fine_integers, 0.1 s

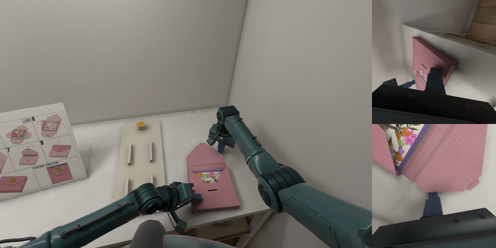R 578 -253 21, 5 -3 -100, 67 75 1, 0. L 379 -103 37, 21 -72 -66, 6 69 -72, 0. Base. Head -10 42. Camera 111 -14 627, 73 -13 -67, -17 -98 0
57822,-25332,2119,10980,28813,-225,0,37867,-10282,3738,-344,26842,-11652,0,0,0,0,-1750,7344

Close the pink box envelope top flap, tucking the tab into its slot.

57464,-25179,2920,10926,29032,-137,0,37740,-10177,3000,-342,26977,-11452,0,-13,10,0,-1731,7322
